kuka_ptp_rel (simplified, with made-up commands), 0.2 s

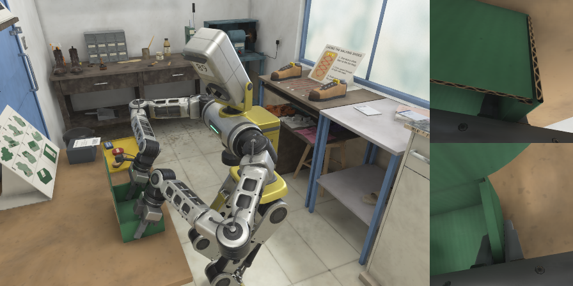R joints 89 24 -98 113 -124 84 -87, 451 -40 853, 49 0 -87, 0 -100 0, 10. L joints 62 48 -68 124 -133 90 -112, 453 170 855, 49 0 -87, 0 100 0, 9. Torso joints 328. Base. Camera 488 925 1563, -33 -81 -48, -92 38 -1

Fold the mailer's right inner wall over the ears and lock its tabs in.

R: GRIP(8.3)
L: GRIP(8.3)
